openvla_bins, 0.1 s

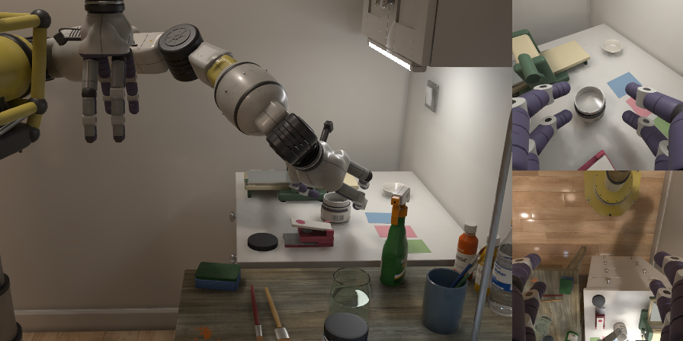R -328 -122 1283, -1 94 35, -7 -35 93, 202, tips 29 -117 235, 29 116 235, -29 116 235, -29 -116 235. L 220 49 1487, 42 35 84, 84 20 -51, 99, tips 29 63 235, 29 -62 235, -29 -63 235, -29 62 235. Camera 675, 1 -94 -35

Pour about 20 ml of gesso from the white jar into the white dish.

128 128 128 128 128 128 255 128 128 128 128 128 128 128 128 128 128 128 128 128 136 137 128 128 128 126 128 128 128 128 128 128 128 128 128 128 128 128
